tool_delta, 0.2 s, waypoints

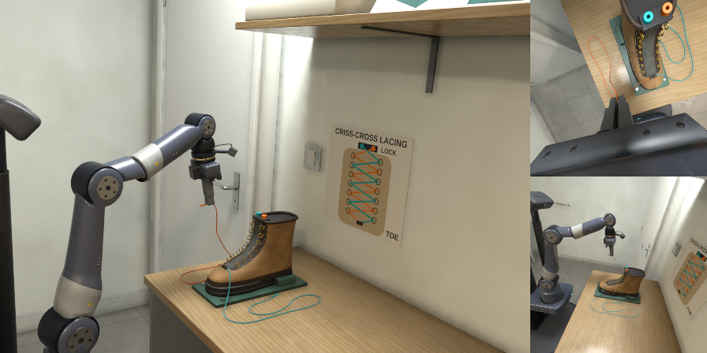R -139 391 1431, 14 98 12, 51 3 -86, 4. Base. Camera 642, 1 21 98, 100 -6 0

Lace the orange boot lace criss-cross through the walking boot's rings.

R497515488497506546496 B500500500
